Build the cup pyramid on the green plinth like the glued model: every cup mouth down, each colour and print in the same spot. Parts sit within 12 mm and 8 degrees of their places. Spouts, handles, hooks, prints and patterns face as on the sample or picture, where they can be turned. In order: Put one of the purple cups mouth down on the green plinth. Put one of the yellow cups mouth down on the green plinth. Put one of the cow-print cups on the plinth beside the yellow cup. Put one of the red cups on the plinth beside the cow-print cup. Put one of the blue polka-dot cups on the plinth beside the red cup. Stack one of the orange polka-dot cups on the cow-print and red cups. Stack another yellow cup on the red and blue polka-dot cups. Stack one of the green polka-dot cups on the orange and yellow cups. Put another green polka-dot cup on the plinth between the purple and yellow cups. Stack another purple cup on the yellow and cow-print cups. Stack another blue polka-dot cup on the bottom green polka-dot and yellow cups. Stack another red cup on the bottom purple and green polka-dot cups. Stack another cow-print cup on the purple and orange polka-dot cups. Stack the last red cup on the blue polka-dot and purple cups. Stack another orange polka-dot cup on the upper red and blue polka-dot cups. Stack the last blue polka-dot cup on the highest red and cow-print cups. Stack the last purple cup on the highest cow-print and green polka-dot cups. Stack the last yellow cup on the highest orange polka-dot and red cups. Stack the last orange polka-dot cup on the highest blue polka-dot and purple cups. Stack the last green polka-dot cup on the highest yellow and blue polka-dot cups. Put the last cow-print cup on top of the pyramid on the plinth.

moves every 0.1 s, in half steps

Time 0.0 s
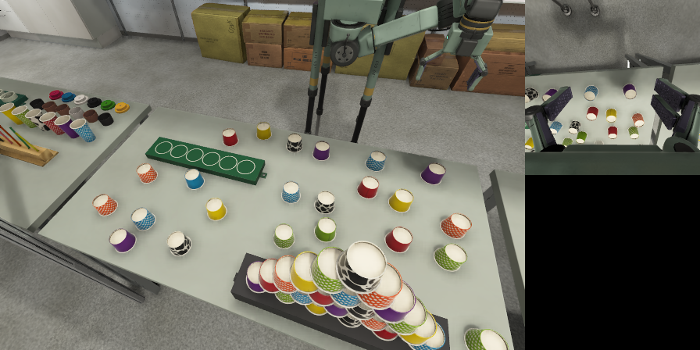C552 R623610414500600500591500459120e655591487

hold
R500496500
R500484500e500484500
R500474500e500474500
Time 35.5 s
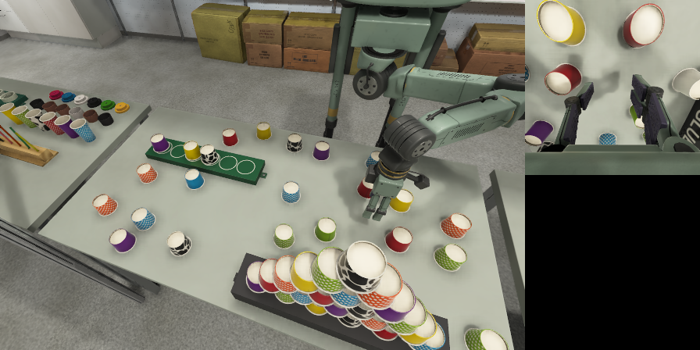C552 R566652340500600500467500406061e648601379

B516540501
B515536500
B513532500
B512528500
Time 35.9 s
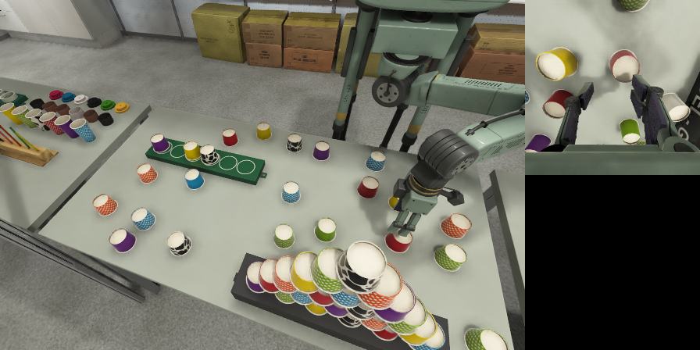C552 R580652327500600500467500406062e661601368

B510525501
B508520501
B506515500
B505510500
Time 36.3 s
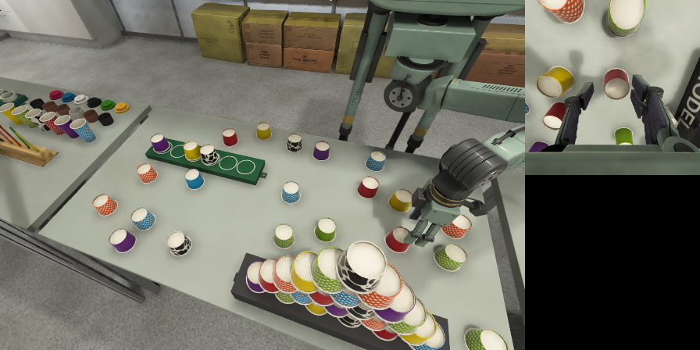C552 R588652321500600500467500406062e668601362

B502505500
hold
hold
hold
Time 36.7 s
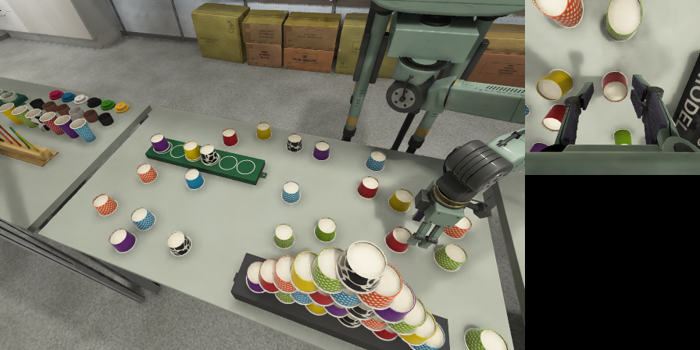C552 R589652320500600500467499406062e669601361

hold
hold
R491506499
R485514500
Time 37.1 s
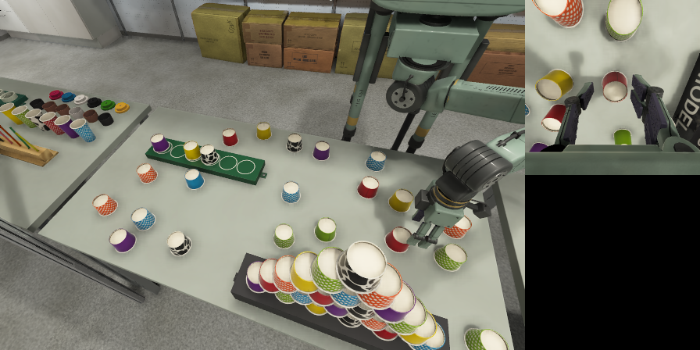C552 R588653320500600500467500406062e669601360

R480524499502502499500
R480532499
R488538498
R496542500
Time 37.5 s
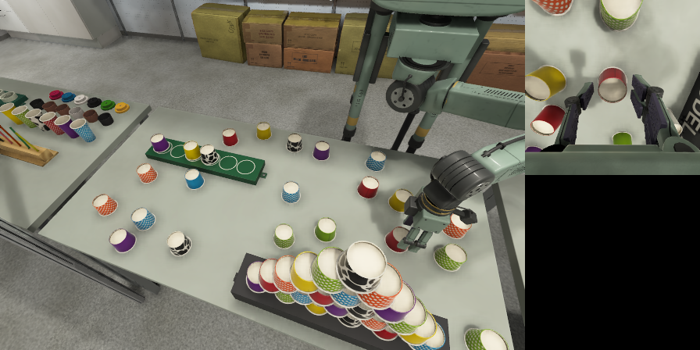C552 R585659320500600501466501406062e666604357

R500536500e504510500
R500524500e503504501
R500514500
R500508500
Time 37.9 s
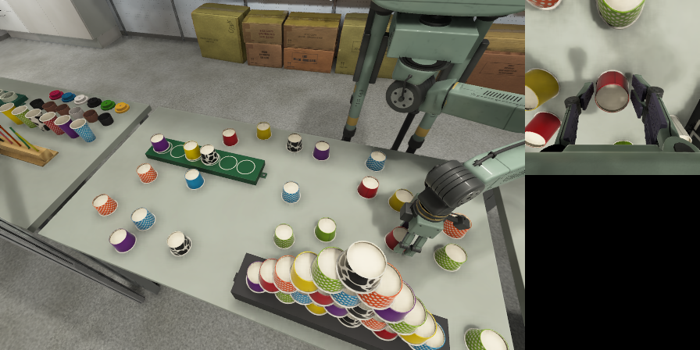C552 R585664320500600500466500406062e667606357

hold
hold
R500500500500500500489
hold
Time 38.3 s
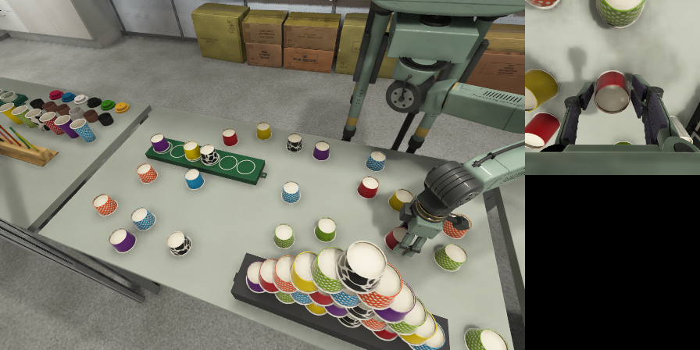C552 R585665320500600500466500406061e667606357

hold
hold
hold
hold
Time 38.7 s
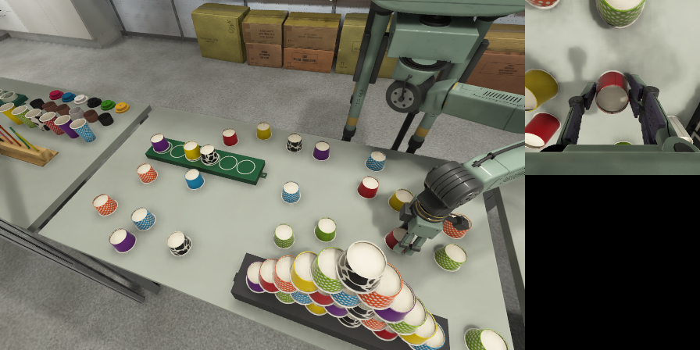C552 R585665320500600500466500406053e667606357

R500498500
R500492500
R496482501
R483478511
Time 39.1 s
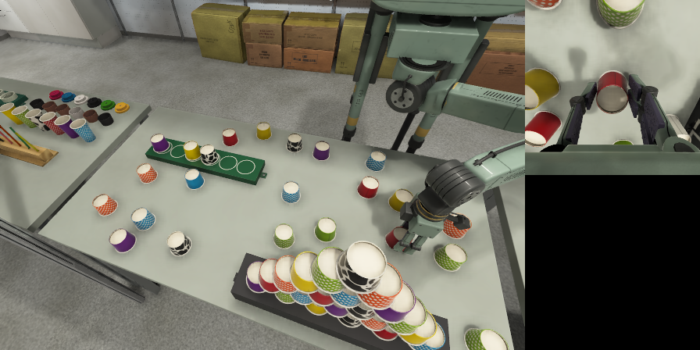C552 R584663320500600500466500406051e666605357

R466476522
R447476534
R431476543e455478473
R421478549e445472470
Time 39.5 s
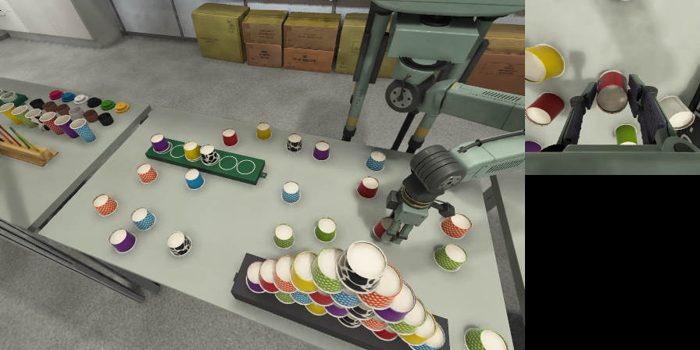C552 R574658326500600500466500406051e660602353

R412478555e435472468
R408478556e429472468
R405478559e420476467
R400480562e412476468
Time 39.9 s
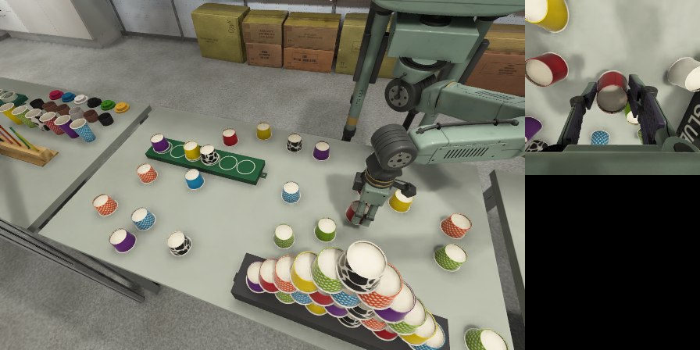C552 R556654338501600500466500406051e645596347

R398482562e407478473
R400484562e403478478
R403486560e400488482
R400488564e394514478
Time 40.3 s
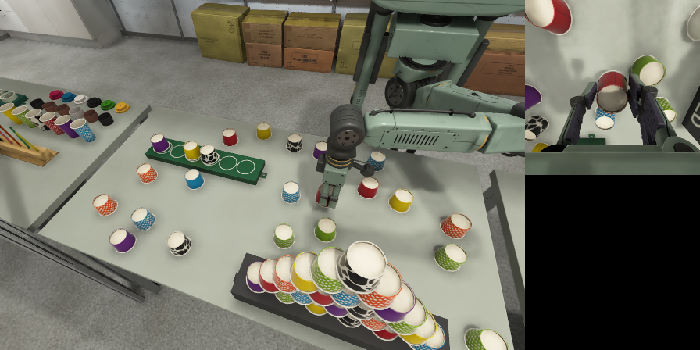C552 R535650350501600500466500406051e625592342

R398492562e390516484
R402496561
R402496561
R400498562
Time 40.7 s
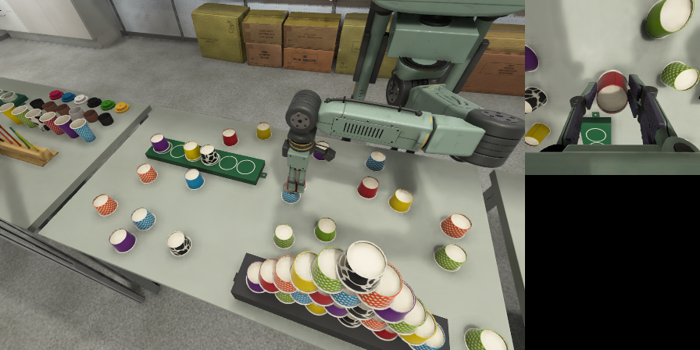C552 R515649363501600500466501406051e601593340

R400502562e392494522
R402506561e395494529
R400506562499500503500e396498535
R402508561e397508539
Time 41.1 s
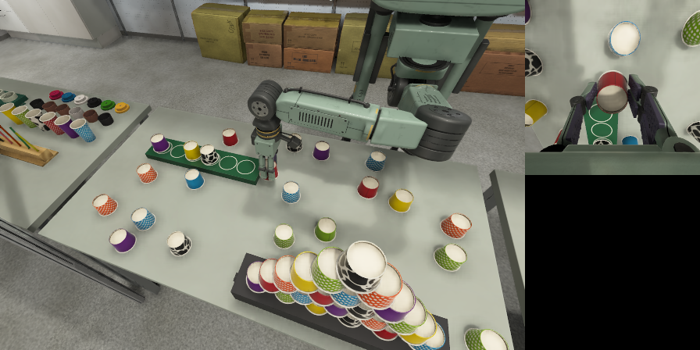C552 R497650374501600500466501406051e579593346

R400510562e398512545
R403510558e404512551
R405512558e408514556
R413512552e419514556
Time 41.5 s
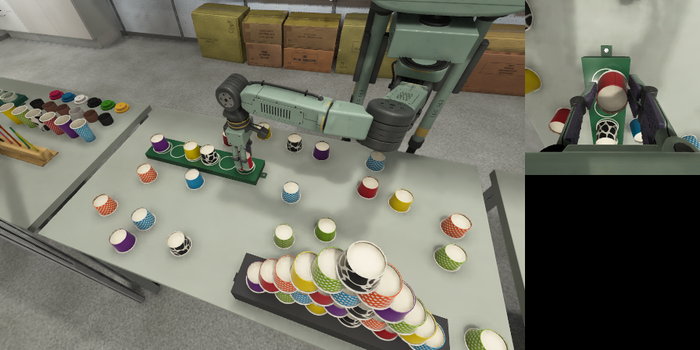C552 R476651387501600500466500406051e558596356

R423512546e431514553
R436512539e442514549
R451512528e459512538
R471512514
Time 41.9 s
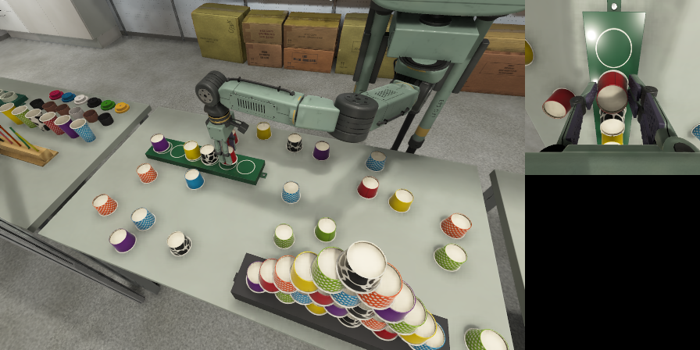C552 R460654397501600500466500406051e545598367

R489510504
R499506498
hold
hold
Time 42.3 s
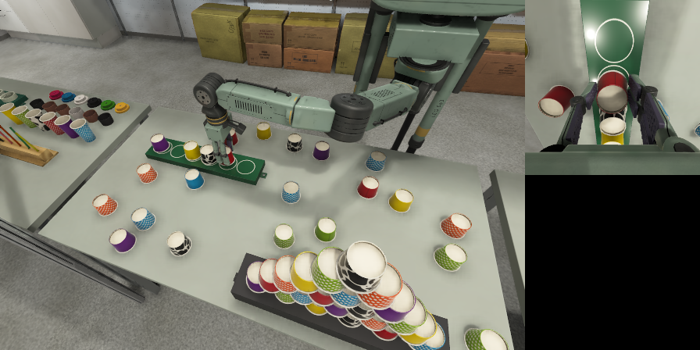C552 R459656397500600500466500406051e544599368

hold
R502510499
R502518499
R502518499
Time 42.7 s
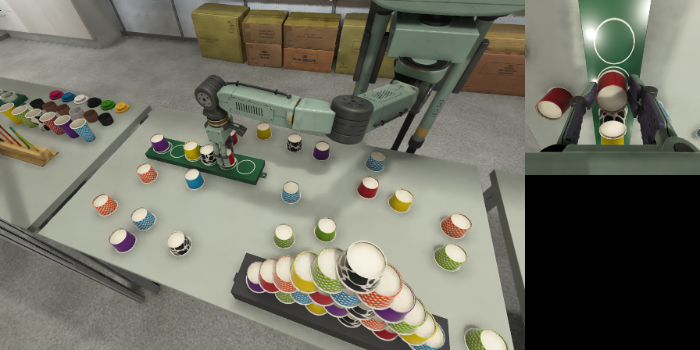C552 R459657397500600500466500406051e544600367

R502512499500500500511
hold
hold
hold
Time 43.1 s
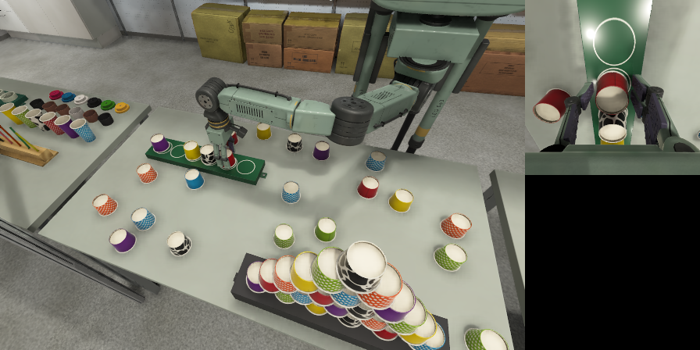C552 R459659397500600500466500406062e544601367

R498496501
R498476501
R502456499
R517452489
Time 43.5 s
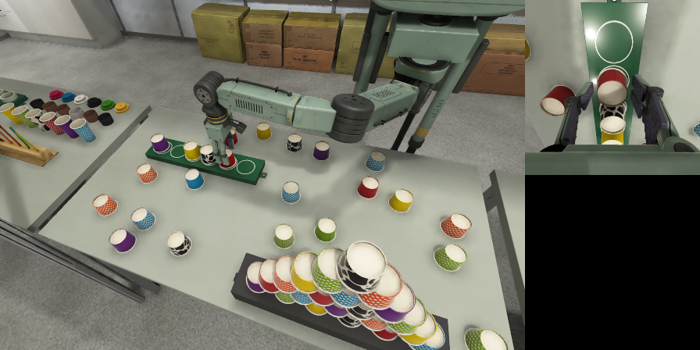C552 R459653397500600500466500406062e544599367

R536462477e533472476
R554476463e553474460
R568486455e565482448
R581496448e578490441
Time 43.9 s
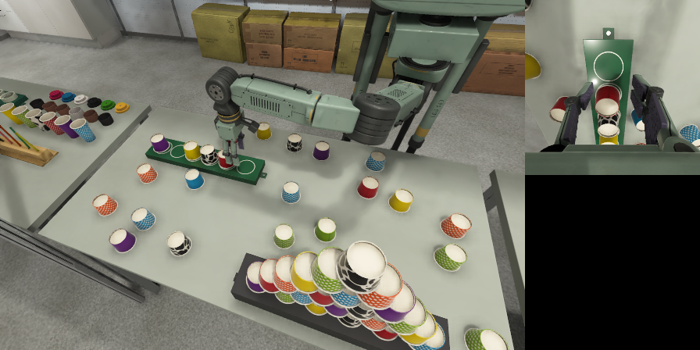C552 R469649391500600500466500406062e554594360

R590504440e588492439
R594510439e595496442
R597514435e600498447
R598516437e602504453
